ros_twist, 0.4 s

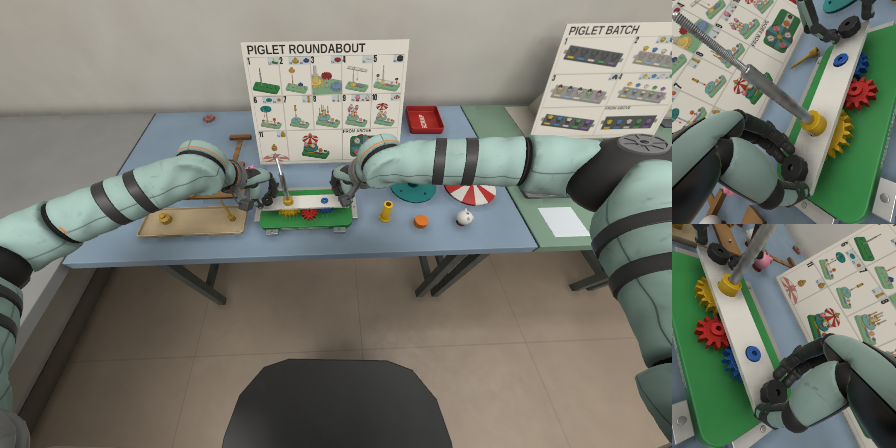R 550 -8 56, -2 0 -100, 83 55 -2, 29, tips 16 18 105, 19 60 105, 5 60 105. L 539 181 56, -1 1 -100, -90 45 2, 30, tips 11 -18 105, 20 -61 105, 5 -60 105. Base. Head 1 46. Camera 170 2 517, 54 1 -84, 2 -100 0

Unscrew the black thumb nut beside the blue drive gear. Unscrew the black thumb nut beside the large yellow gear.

right_twist: {linear: {x: 0.002, y: 0.004, z: 0.002}, angular: {x: 0.01, y: -0.01, z: -1.42}}
right_gripper: {position: 0.031}
right_thumb: {thumb_x: -0.006, thumb_y: 0.001, thumb_z: 0.000}
right_index: {index_x: 0.001, index_y: 0.003, index_z: 0.000}
right_middle: {middle_x: 0.000, middle_y: 0.002, middle_z: 0.000}
left_twist: {linear: {x: 0.000, y: 0.001, z: -0.001}, angular: {x: -0.02, y: 0.00, z: -1.42}}
left_gripper: {position: 0.031}
left_thumb: {thumb_x: 0.002, thumb_y: 0.000, thumb_z: 0.000}
left_index: {index_x: 0.000, index_y: 0.000, index_z: 0.000}
left_middle: {middle_x: 0.000, middle_y: 0.000, middle_z: 0.000}
cmd_vel: {linear: {x: 0.000, y: 0.000}, angular: {z: 0.000}}
head: {pan: 0.00, tilt: 0.00}
